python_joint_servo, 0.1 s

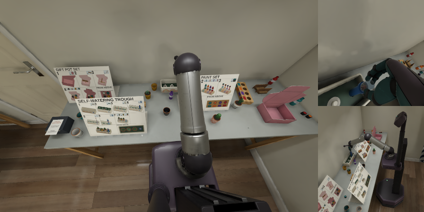R joints -4 55 -19 68 -25 36 69, 720 -153 955, 2 -4 -100, 58 -82 4, 16, tips 15 29 124, 24 61 125, 6 61 125, -10 43 56, -22 41 51. Torso joints 716. Base. Camera 13 149 1589, 54 -4 -84, -6 -100 0
arm.servo_j([-0.076, 0.956, -0.332, 1.183, -0.439, 0.627, 1.203])
arm.gripper.move(0.016)
arm.move_thumb(0.015, 0.029, 0.124)
arm.move_index(0.024, 0.061, 0.125)
arm.move_middle(0.006, 0.061, 0.125)
arm.move_ring(-0.010, 0.043, 0.056)
arm.move_little(-0.022, 0.041, 0.051)
torso.move(0.716)
base.move(0.000, 0.000, 0.000)

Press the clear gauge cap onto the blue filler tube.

arm.servo_j([-0.077, 0.970, -0.336, 1.183, -0.439, 0.615, 1.211])
arm.gripper.move(0.001)
arm.move_thumb(0.017, 0.050, 0.118)
arm.move_index(0.022, 0.050, 0.121)
arm.move_middle(0.005, 0.052, 0.121)
arm.move_little(-0.021, 0.041, 0.051)
